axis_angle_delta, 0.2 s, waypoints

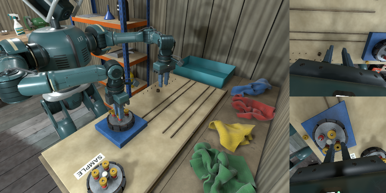R 490 -34 122, 0 0 -100, 99 -17 0, 21. L 523 247 163, 1 -1 -100, -20 -98 1, 28. Base. Camera 917 -359 567, -54 63 -56, 76 65 -1

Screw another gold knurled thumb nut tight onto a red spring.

right position: 0.0 0.1 0.0; rotation: 0.00 0.00 1.00 29.9; gripper: 2.6
left position: -0.1 0.0 0.0; rotation: -0.37 0.58 -0.73 0.2
base: 0.0 0.0 0.0
